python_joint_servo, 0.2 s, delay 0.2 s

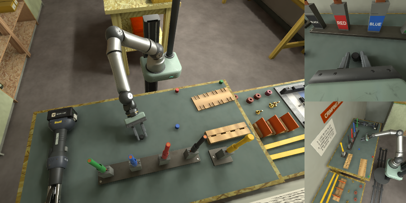R joints 75 47 64 102 4 9 -56, 665 -221 1115, 82 20 -53, 24 -97 0, 32. Torso joints 578. Base. Camera 958 -235 1938, -51 12 -85, 21 98 1
arm.servo_j([1.309, 0.824, 1.116, 1.773, 0.069, 0.152, -0.973])
arm.gripper.move(0.032)
torso.move(0.578)
base.move(0.000, 0.000, 0.000)

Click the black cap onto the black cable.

arm.gripper.move(0.020)
